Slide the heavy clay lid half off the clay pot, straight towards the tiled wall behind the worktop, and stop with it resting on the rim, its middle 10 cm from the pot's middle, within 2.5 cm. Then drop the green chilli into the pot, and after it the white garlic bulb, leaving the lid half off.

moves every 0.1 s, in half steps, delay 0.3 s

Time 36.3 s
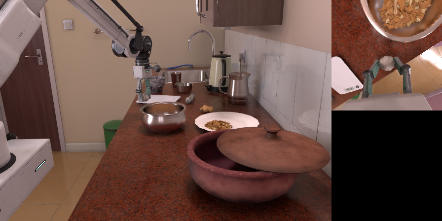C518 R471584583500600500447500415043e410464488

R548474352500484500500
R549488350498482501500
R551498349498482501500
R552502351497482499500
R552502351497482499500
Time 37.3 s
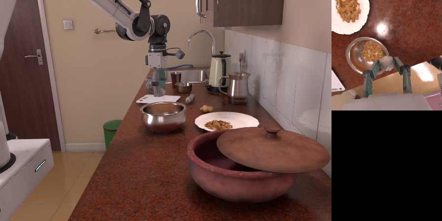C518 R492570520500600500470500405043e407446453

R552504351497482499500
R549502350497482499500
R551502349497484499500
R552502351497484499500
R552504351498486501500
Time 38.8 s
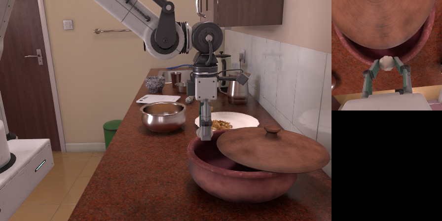C518 R522577432500600500496500400043e419448428

hold
hold
hold
R501500502
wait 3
R498520501
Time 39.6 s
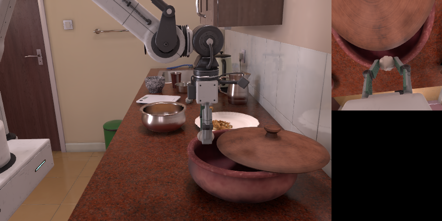C518 R522578432500600500496500400043e420448428

R498540501
R498560501
R500566500
R500564500
R500554500500500500510
R500534500
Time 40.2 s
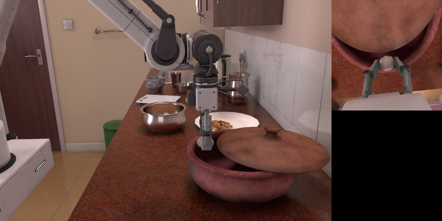C518 R522586432500600500496500400043e425451428

hold
hold
hold
hold
R500480500
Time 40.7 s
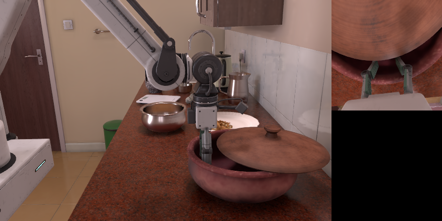C518 R522595432500600500496500400053e430454428

R500458500
R498430501
R496410501500500500505
R481396501
R458390502500500500514
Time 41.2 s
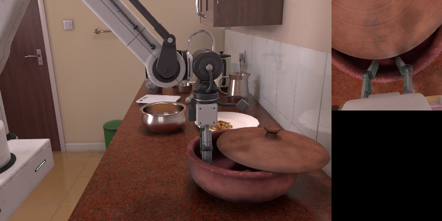C518 R522590432500600500496500400053e426451428

R433396503
R417408505500500500506
R420430504
R435450502
R458470501
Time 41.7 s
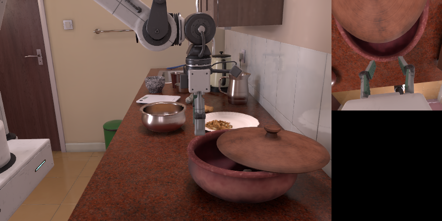C518 R514567433500600500496500400070e404441427

R475482501
hold
hold
R500500500
hold
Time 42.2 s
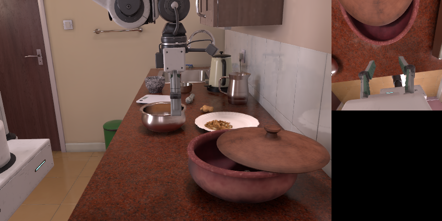C518 R502558433500600500496500400070e391438427

hold
hold
hold
hold
hold
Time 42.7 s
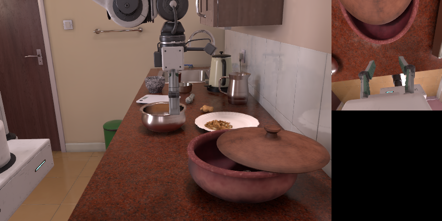C518 R502557433500600500496500400070e391438427

hold
hold
hold
hold
hold
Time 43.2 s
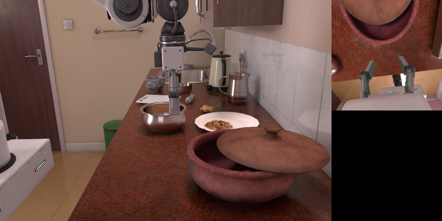C518 R502557433500600500496500400070e391438427

done
